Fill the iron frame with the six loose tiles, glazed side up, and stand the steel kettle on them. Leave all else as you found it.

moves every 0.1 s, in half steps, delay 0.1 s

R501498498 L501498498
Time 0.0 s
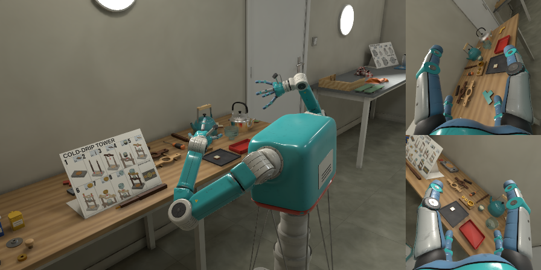C521 R578626709409533525536533587126t500427623i572500623m500572623r428500623e660668719 L500653634515514598599501485126t500573623i573500623m500427623r427500623e479686525

R501494498 L501494498
R503484499e509484496 L503484499e501486498
R503472499e507474495 L503470499e502472497
R503462499e502468497 L503460499e503460495
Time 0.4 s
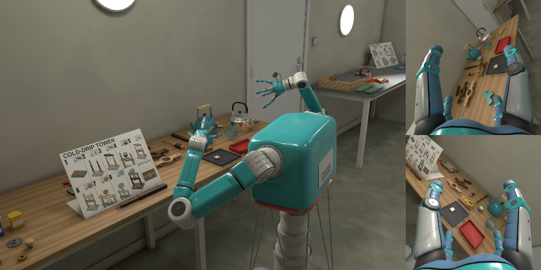C521 R578624709409533525536533587126t500427623i572500623m500572623r428500623e661666719 L501650634515514598599501485126t500573623i573500623m500427623r427500623e479685525

R501454498e498460499 L500454500e502454497
R501444498e496448502 L500444500e498448499
R501446498e499450502 L501446498e498450499
R500454500e500458500 L501454498e502456497
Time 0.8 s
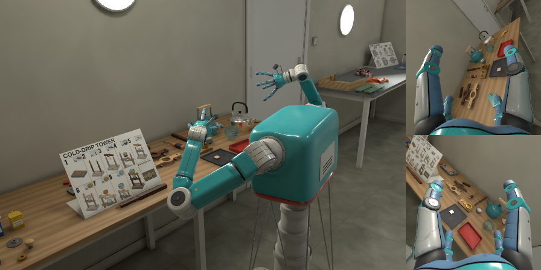C521 R578613709409533525535533587126t500427623i572500623m500572623r428500623e661656719 L501639634515514598599501485126t500573623i573500623m500427623r427500623e479674525

R500456500e499462497 L501458498e505458496
R501454498e498460499 L502454501e502456497
R501454498e501460498 L502456501e501456498
R502456501e501460498 L501456498e502456497
